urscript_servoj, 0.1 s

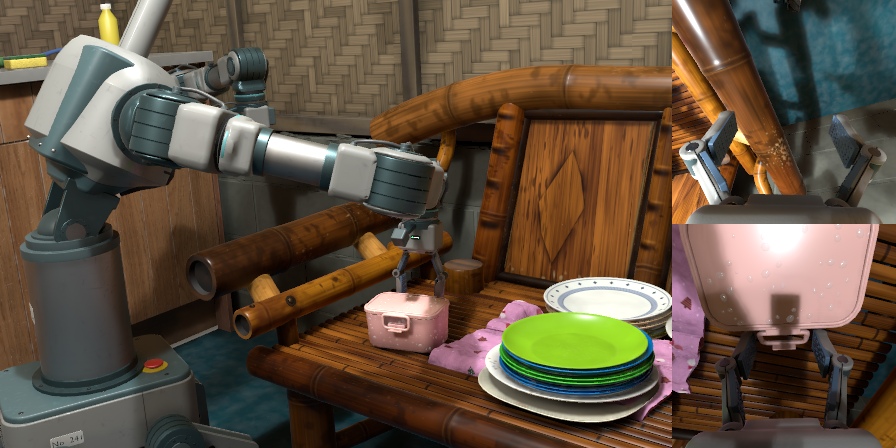R joints 102 42 -87 96 77 -88 20, 573 -215 72, -11 -6 -99, -57 82 1, 62. L joints 120 48 -75 136 99 -101 88, 424 159 281, 0 0 -100, 0 100 0, 96. Torso joints 21. Base. Camera -199 -1374 577, 45 86 -25, 87 -48 -7
servoj([1.7818, 0.7307, -1.5196, 1.6733, 1.3468, -1.5349, 0.3462]) # right
rq_move(92) # right
servoj([2.0902, 0.8375, -1.3013, 2.3658, 1.7277, -1.7593, 1.5400]) # left
rq_move(0) # left
set_torso([0.021])
set_base([0.000, 0.000, 0.0000])

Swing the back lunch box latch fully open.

servoj([1.8037, 0.6264, -1.5479, 1.5277, 1.4063, -1.6668, 0.3116]) # right
servoj([2.0889, 0.8384, -1.3015, 2.3655, 1.7274, -1.7582, 1.5389]) # left
